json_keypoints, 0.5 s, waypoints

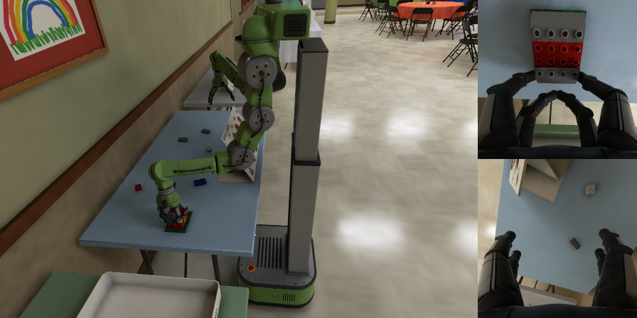R 358 -488 1043, 0 0 -100, 90 43 0, 126, tips 18 -74 147, 18 74 147, -18 74 147, -18 -74 147. L 438 329 829, 1 0 -100, -100 -2 -1, 57, tips 18 35 146, 18 -38 146, -18 -5 147, -18 5 147. Base. Camera 0 1152 1680, 14 -83 -54, -99 -13 -6
{"right": {"points": [358.2, -487.9, 1162.7, 292.6, -519.4, 1042.6, 424.2, -456.0, 1042.9], "thumb": [18.4, -73.8, 146.7], "index": [18.4, 73.7, 146.7], "middle": [-18.4, 73.7, 146.7], "ring": [-18.4, -73.7, 146.7]}, "left": {"points": [437.1, 328.9, 949.0, 399.4, 327.7, 828.8, 476.2, 329.4, 829.2], "thumb": [18.3, 35.3, 146.0], "index": [18.4, -37.6, 145.7], "middle": [-18.4, -4.9, 146.5], "ring": [-18.4, 4.5, 146.8]}, "base": [0.0, 0.0, 0.000]}

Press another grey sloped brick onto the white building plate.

{"right": {"points": [359.0, -487.6, 1162.6, 293.3, -519.2, 1042.6, 424.9, -455.7, 1042.7], "middle": [-18.4, 73.6, 146.7], "ring": [-18.4, -73.6, 146.7]}, "left": {"points": [433.1, 327.5, 931.7, 402.3, 326.4, 811.6, 464.4, 328.3, 811.7], "thumb": [18.3, 9.3, 138.5], "index": [18.4, -0.6, 134.2], "middle": [-18.4, 29.3, 122.8], "ring": [-18.4, -31.1, 121.8]}, "base": [0.0, 0.1, 0.000]}
